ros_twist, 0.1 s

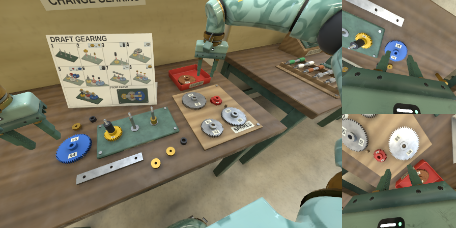R 617 -334 132, 0 0 -100, 52 86 0, 45. L 483 229 131, 0 0 -100, -18 98 0, 45. Base. Camera 218 -27 412, 62 -23 -75, -35 -94 0

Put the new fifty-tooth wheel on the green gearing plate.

right_twist: {linear: {x: -0.222, y: -0.086, z: -0.008}, angular: {x: 0.01, y: 0.02, z: 0.10}}
right_gripper: {position: 0.045}
left_twist: {linear: {x: 0.110, y: 0.007, z: -0.015}, angular: {x: 0.00, y: 0.00, z: 0.00}}
left_gripper: {position: 0.045}
cmd_vel: {linear: {x: 0.000, y: 0.000}, angular: {z: 0.00}}
